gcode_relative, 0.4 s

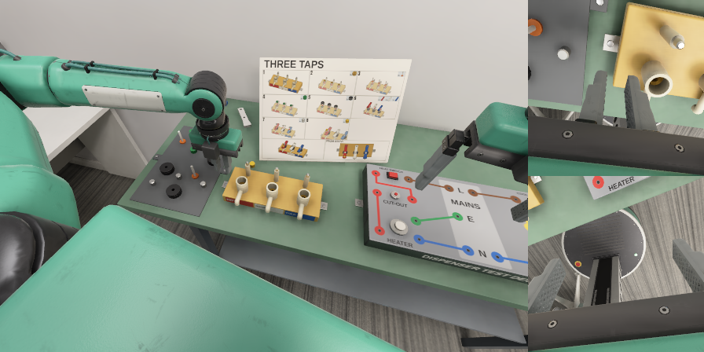R 395 -155 288, 0 0 -100, 0 -100 0, 110. L 417 292 98, -1 0 -100, 18 -98 0, 19. Base. Head 25 52. Camera 122 32 546, 55 26 -79, 43 -90 0

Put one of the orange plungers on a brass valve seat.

T1 G91 G1 X-0.2 Y0.8 Z0.2
T2 G91 G1 X-3.4 Y80.6 Z-15.2
